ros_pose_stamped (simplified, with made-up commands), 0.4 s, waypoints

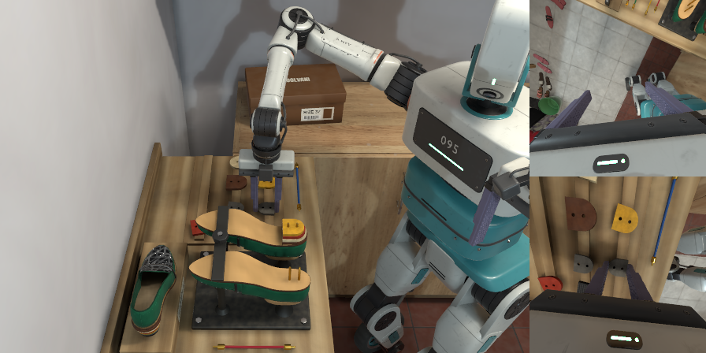R 427 -271 911, 0 0 -100, -85 53 0, 42. L 322 301 1220, 0 0 -100, 0 -100 0, 128. Camera 908 566 1857, -37 -65 -66, -87 49 0
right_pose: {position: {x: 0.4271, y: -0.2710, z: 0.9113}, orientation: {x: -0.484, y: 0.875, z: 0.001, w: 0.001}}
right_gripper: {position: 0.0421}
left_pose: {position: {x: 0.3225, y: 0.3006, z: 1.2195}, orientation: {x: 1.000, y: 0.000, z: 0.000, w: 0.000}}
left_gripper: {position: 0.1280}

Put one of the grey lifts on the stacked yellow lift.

right_pose: {position: {x: 0.4306, y: -0.2488, z: 0.9576}, orientation: {x: -0.658, y: 0.753, z: 0.000, w: -0.002}}
right_gripper: {position: 0.0333}
left_pose: {position: {x: 0.3224, y: 0.3006, z: 1.2195}, orientation: {x: 1.000, y: 0.000, z: 0.000, w: 0.000}}
